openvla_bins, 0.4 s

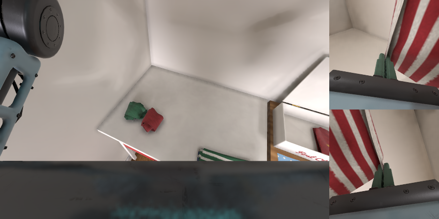R 106 -504 -24, 10 -99 1, -6 -2 -100, 2. L -77 -552 -7, 8 -100 2, 4 3 100, 2. Base. Head 0 55. Camera 737, 0 -58 -82

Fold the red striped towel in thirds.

127 159 175 115 122 120 0 126 169 168 115 123 121 3 128 128 128 128 128
